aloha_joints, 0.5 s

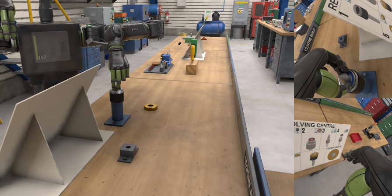R joints 116 40 -71 103 84 -104 62, 455 -151 374, 0 0 -100, 100 0 0, 96, tips 15 -12 123, 21 106 124, 4 106 125, -13 107 122, -28 104 102. L joints 103 60 -96 124 66 -68 59, 461 194 154, 1 0 -100, -98 20 -1, 22, tips 15 -28 124, 24 -64 125, 6 -65 125, -10 -40 66, -22 -39 60. Torso joints 429. Base. Camera 1458 -117 466, -86 39 -33, 41 91 -1
[1.794, 1.047, -1.684, 2.167, 1.159, -1.193, 1.021, 0.22, 0.015, -0.028, 0.124, 0.024, -0.064, 0.125, 0.006, -0.065, 0.125, -0.010, -0.040, 0.066, -0.022, -0.039, 0.060, 2.019, 0.693, -1.235, 1.805, 1.470, -1.807, 1.075, 1.00, 0.015, -0.012, 0.123, 0.021, 0.106, 0.124, 0.004, 0.106, 0.125, -0.013, 0.107, 0.122, -0.028, 0.104, 0.102, 0.429, 0.000, 0.000, 0.000]

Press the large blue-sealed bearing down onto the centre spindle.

[1.751, 1.069, -1.693, 2.181, 1.106, -1.149, 1.049, 0.25, 0.015, -0.029, 0.124, 0.024, -0.068, 0.126, 0.007, -0.067, 0.126, -0.010, -0.040, 0.066, -0.021, -0.039, 0.059, 2.018, 0.691, -1.236, 1.799, 1.468, -1.806, 1.072, 1.00, 0.015, -0.012, 0.123, 0.021, 0.106, 0.124, 0.004, 0.106, 0.125, -0.013, 0.107, 0.122, -0.028, 0.104, 0.102, 0.428, 0.000, 0.000, 0.000]
